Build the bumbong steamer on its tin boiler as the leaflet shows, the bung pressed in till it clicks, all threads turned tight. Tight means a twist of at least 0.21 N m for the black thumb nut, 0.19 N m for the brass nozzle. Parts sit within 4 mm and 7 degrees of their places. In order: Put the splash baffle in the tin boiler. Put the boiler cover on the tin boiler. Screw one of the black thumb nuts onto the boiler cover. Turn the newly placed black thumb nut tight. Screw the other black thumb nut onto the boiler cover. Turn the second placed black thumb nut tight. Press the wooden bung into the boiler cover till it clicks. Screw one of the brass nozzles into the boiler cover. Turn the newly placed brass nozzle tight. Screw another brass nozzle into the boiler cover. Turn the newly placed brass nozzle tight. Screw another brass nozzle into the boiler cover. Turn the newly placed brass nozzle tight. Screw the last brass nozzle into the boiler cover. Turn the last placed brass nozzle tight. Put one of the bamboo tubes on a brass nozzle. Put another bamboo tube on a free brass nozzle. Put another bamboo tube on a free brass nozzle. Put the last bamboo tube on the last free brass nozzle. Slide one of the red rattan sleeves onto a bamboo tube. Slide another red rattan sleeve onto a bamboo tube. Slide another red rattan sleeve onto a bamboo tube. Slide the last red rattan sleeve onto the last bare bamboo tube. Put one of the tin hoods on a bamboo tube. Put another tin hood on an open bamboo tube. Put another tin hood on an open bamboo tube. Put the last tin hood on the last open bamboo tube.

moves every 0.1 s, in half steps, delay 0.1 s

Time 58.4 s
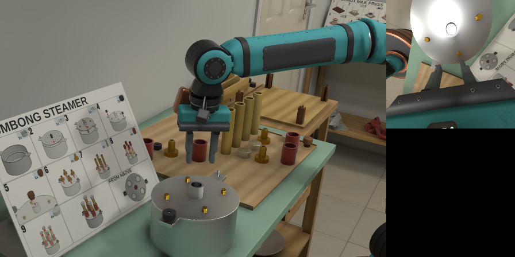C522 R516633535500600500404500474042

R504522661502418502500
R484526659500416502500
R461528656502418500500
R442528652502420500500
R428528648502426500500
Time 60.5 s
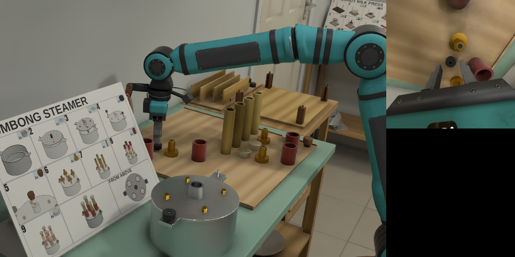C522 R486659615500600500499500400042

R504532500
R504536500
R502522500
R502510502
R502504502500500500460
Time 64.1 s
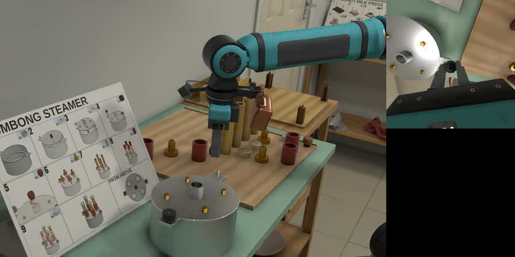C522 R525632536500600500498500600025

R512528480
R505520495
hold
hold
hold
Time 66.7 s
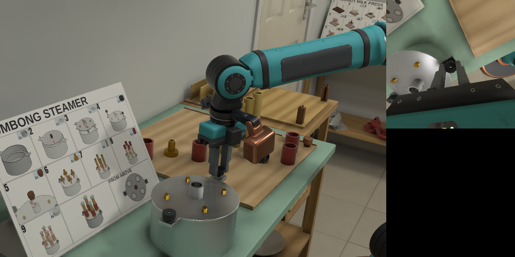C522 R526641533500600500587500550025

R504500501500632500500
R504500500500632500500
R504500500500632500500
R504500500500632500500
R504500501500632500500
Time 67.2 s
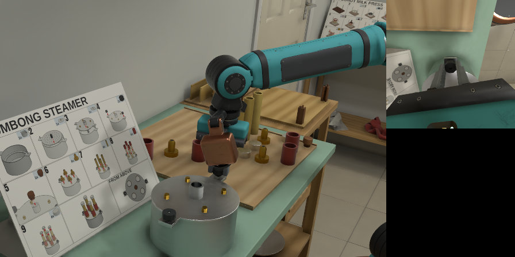C522 R526641533500600500588500453025

R504500501500632500500
R504500501500630500500
R504500500500630500500
R504500500500632500500
R504500500500632500500
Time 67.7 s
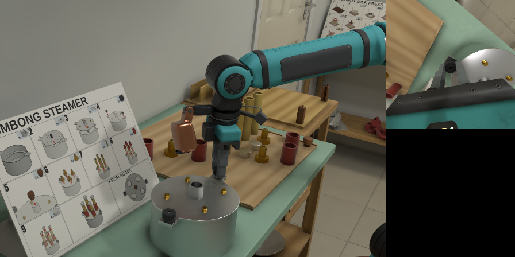C522 R526641533500600500508500400025

R504500500500632500500
R504500500500632500500
R504500500500632500500
R504500500500632500500
R504500500500632500500
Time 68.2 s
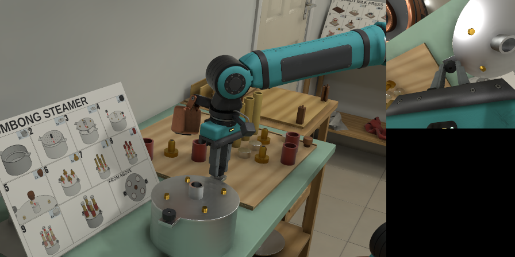C522 R526641533500600500420500441025

R504500500500632500500
R504500500500630500500
R504500500500630500500
R504500500500632500500
R504500500500632500500
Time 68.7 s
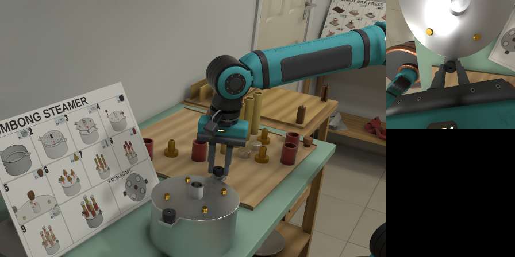C522 R526641533500600500407500536025

R504500500500618500500
R504500500500586500500
R502500500500550500500
R502500500500522500500
hold
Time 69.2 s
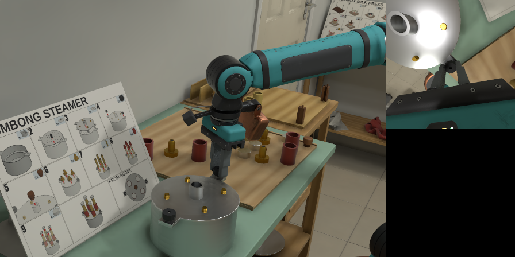C522 R526641533500600500451500587025

hold
hold
R502498500500456500515
R502498500500410500500
R502498500500374500500
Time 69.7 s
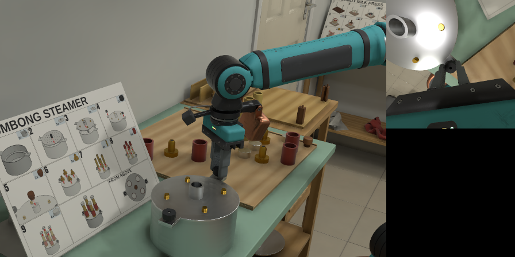C522 R526641533500600500442500581039

R504498501500368500500
R504496501500368500500
R504496501500368500500
R502496500500368500500
R502498500500368502500
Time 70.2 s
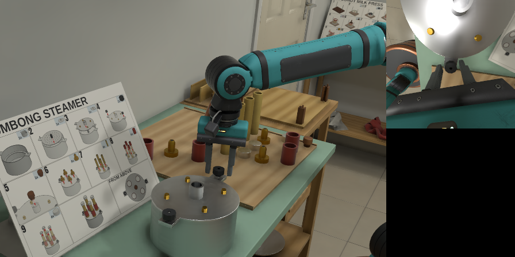C522 R526641533501600500400501494040

R502498500498368502500
R504496501498368500500
R504496501500368500500
R502496502500368500500
R502496500500368500500
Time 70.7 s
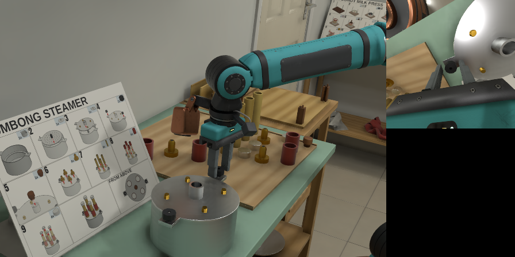C522 R526641533500600500453500412040

R502496502498368500500
R502498500498368500500
R502498502498368500500
R502498500500368500500
R502498502500368500500
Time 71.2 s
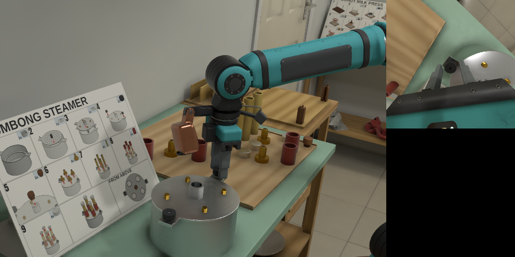C522 R526641533500600500551500414040

R502496500500368500500
R502496502498368500500
R502496500498368500500
R502498502500368500500
R502498500500368500500
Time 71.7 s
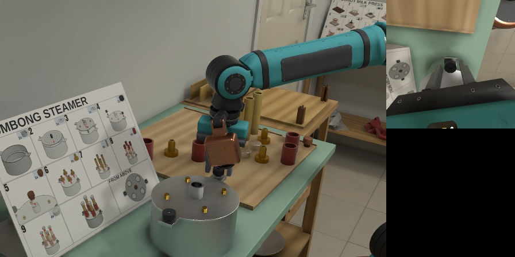C522 R526641533500600500600500498040

R502498500500368500500
R502498500500370500500
R504498501500378500460
R504496501500446500500
R502496502500532500500
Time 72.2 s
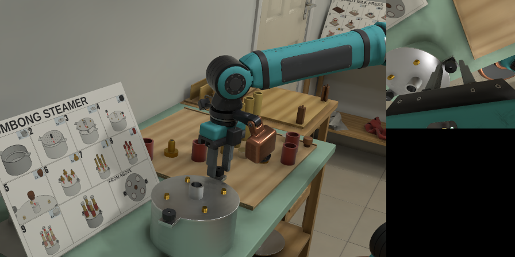C522 R526641533500600500557500582028

R502496502500602500500
R502496502500628500500
R502496502500632500500
R502496502500634500500
R502496502500634500500
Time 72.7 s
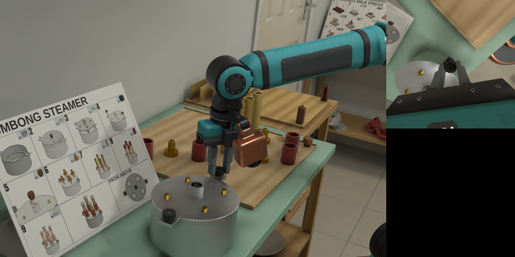C522 R526641533500600500598500521027

R502496502500634500500
R504496501500632500500
R504496501500632500500
R504496501500632500500
R504496501500632500500
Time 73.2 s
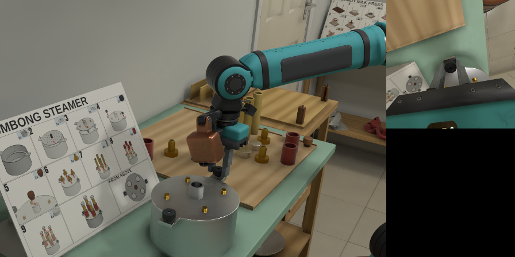C522 R526641533500600500569500427027

R504496501500632500500
R504496501500632500500
R504496501500634500500
R504496500500634500500
R504496500500634500500
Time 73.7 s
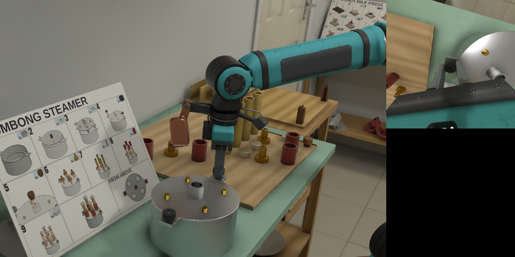C522 R526641533500600500474500403027

R504496500500632500500
R504496500500632500500
R504496500500632500500
R504496500500632500500
R504496500500632500500
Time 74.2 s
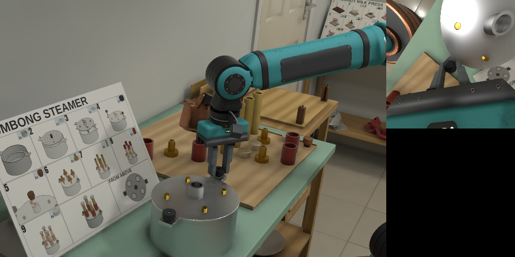C522 R526641533500600500404500471027

R502496500500632500500
R502496500500634500500
R502496500500632500500
R502496500500630500500
R502496500500600500500
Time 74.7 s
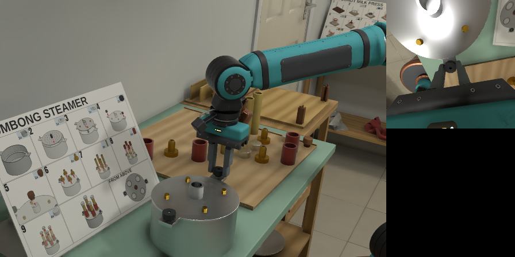C522 R527641533500600500425500566027

R502496500500558500500
hold
hold
hold
R502496500500454500513
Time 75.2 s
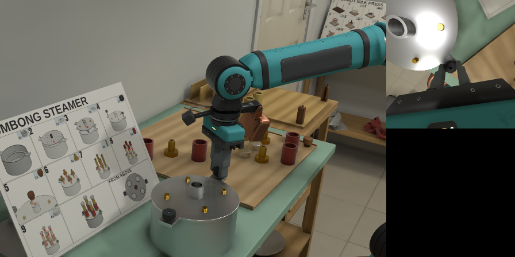C522 R527641533500600500453500588027

R502496500500410500500
R502498500500374500500
R502498500500368502500
R502498502500368502500
R504496501500368502500
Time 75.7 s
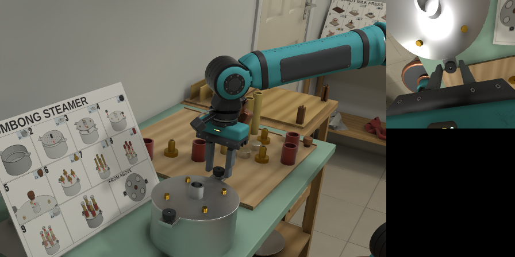C522 R526641533500600500406500534040

R504496501500368500500
R504496500500368500500
R502498500500368500500
R502498500500368500500
R502498502498368500500
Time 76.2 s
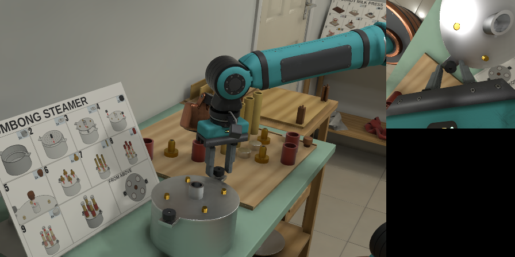C522 R526641533501600500422501437040

R502496502498368500500
R502496502498368502500
R502496500500368502500
R504498500500368500500
R502498502500368500500
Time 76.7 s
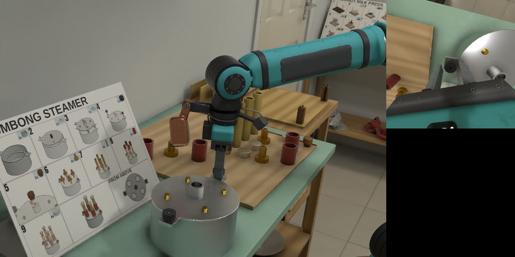C522 R526641533500600500513500401040

R502498502500368500500
R502496502498368500500
R502498500500368500500
R502498502500368500500
R502498502500368500500
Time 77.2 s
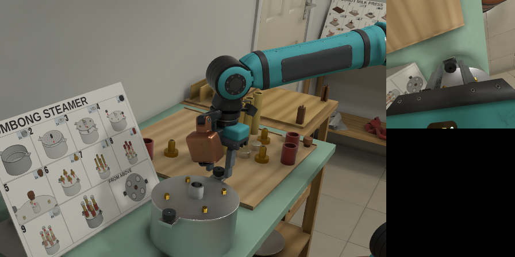C522 R526641533500600500591500459040

R502496502500368498500
R502496500500370498500
R502498500500370500500
R504498500500370500500
R504498501500378500460
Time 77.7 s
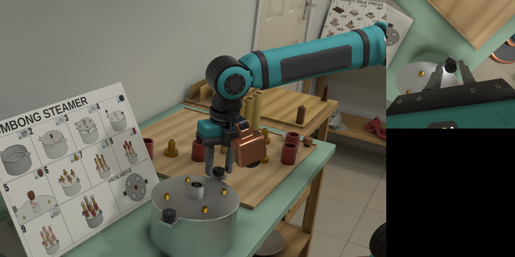C522 R526641533500600500583500555040

R502498500500446500500
R502498500500534500500
R502498500500602500500
R502498500500628500500
R502498500500632500500
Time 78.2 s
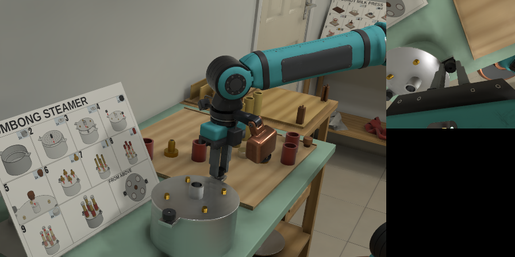C522 R526641533500600500582500557025

R502498502500634500500
R502498502500632500500
R502498502500632500500
R502498502500632500500
R502498500500632500500
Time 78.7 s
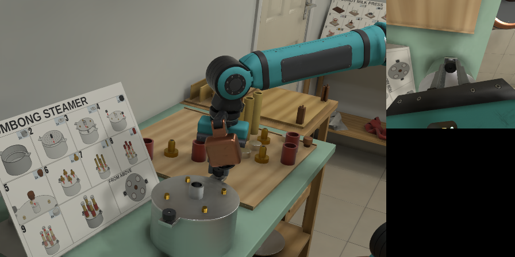C522 R526641533500600500592500460025

R502498500500632500500
R504498500500632500500
R504498500500632500500
R504498500500632500500
R504498500500632500500
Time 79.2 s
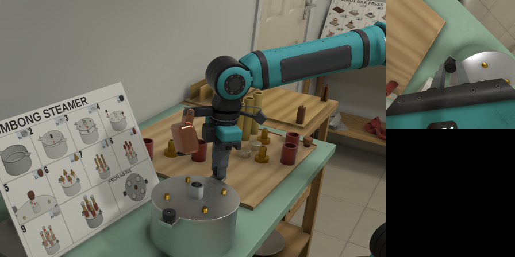C522 R526641533500600500514500401025

R504498500500632500500
R504498500500632500500
R504498500500632500500
R502498500500632500500
R502498500500632500500
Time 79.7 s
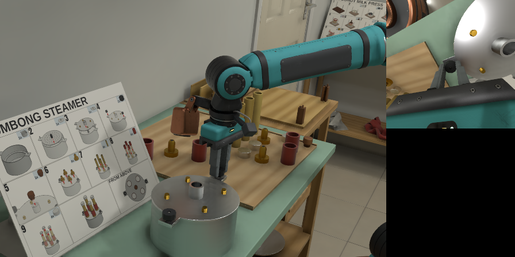C522 R526641533500600500423500437025

R502498500500632500500
R502498500500632500500
R502498500500632500500
R502498500500632500500
R502498500500630500500
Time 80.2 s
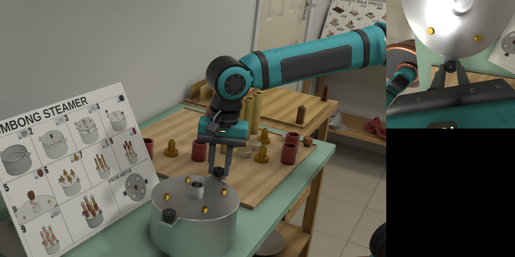C522 R526641533500600500405500533025

R502498500500628500500
R502498500500598500500
R502498500500556500500
hold
hold
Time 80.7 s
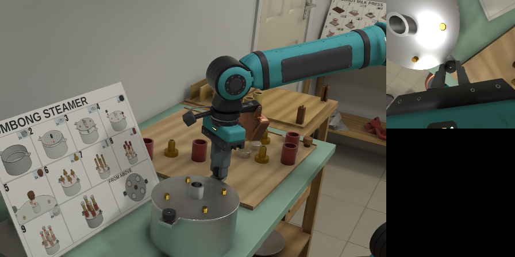C522 R527641533500600500453500588025

R502498500500500500500
hold
R502498500500500500515
R502498500500472500500
R502498500500428500500
R502496500500388500500
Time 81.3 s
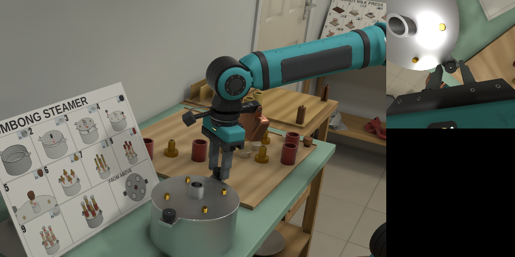C522 R526642533500600500440500580040

R502496502500370500500
R502496502500368500500
R504498501500368500500
R504498500500368500500
R504498500500368500500
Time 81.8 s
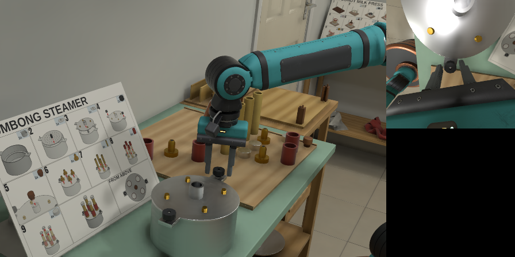C522 R526642533500600500400500492040

R502496500500368500500
R502496502498368500500
R502496502498368500500
R502498502498368500500
R502498500500368502500
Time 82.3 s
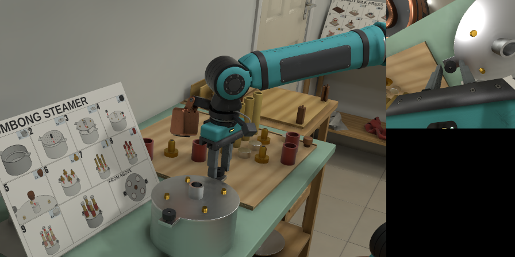C522 R526641533501600500455500411040

R502498500500368502500
R504496500500368502500
R504496501498368500500
R502496502498368500500
R502498502500368500500
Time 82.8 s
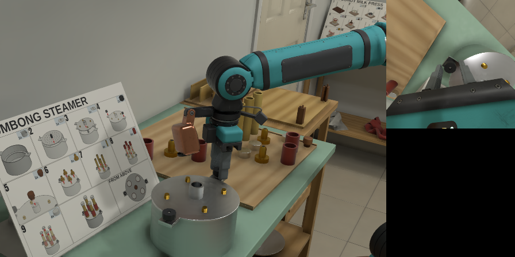C522 R527641533500600500553500415040

R502498502500368500500
R502498500500368500500
R502498502500368498500
R502498500500368500500
R502498500500368500500
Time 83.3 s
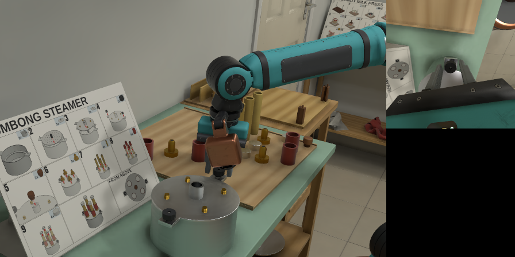C522 R526642533500600500600500500040

R502496500500368500500
R502496502500372500500
R502498502500376500500
R502498502500420500460
R502498500500502500500
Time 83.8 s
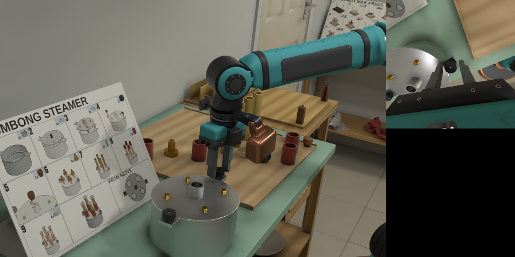C522 R526642533500600500559501581032

R502496500500580500500
R502496500500622500500
R502496500500632500500
R502496500500632500500
R502496500500632500500
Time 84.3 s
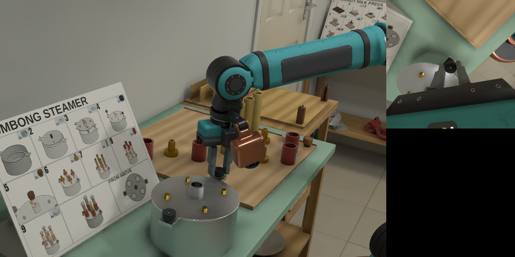C522 R526642533500600500599500515027

R502498500500632500500
R502498500500634500500
R502496500500634500500
R502496500500632500500
R502496500500632500500
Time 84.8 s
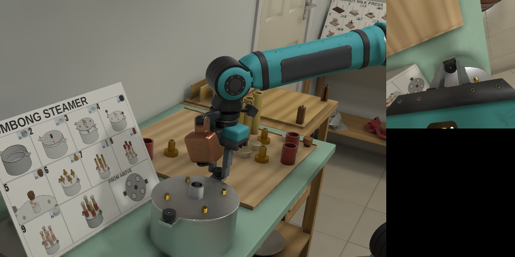C522 R526642533500600500565500424027

R502496500500632500500
R502496500500632502500
R502496500500632502500
R502496500500632502500
R502496500500634502500
